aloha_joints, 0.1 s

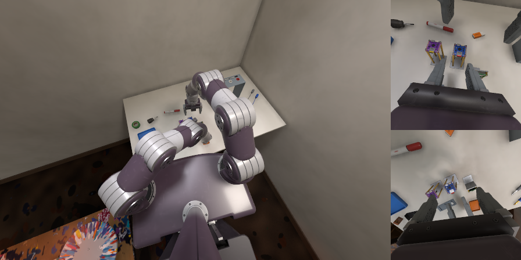R joints -8 45 42 58 0 34 -165, 517 -124 167, 1 0 -100, -10 -99 0, 94. L joints -56 67 45 50 84 -48 150, 456 -107 96, 77 17 -61, 15 -99 -9, 49. Torso joints 883. Camera 4 -17 939, 43 -11 -90, -24 -97 0
[-0.984, 1.163, 0.783, 0.871, 1.465, -0.837, 2.623, 0.52, -0.145, 0.787, 0.726, 1.018, -0.005, 0.594, -2.888, 1.00, 0.883]

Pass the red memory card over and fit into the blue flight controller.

[-1.005, 1.037, 0.862, 0.963, 1.449, -0.849, 2.679, 0.69, -0.135, 0.744, 0.733, 1.047, -0.012, 0.594, -2.892, 1.00, 0.883]
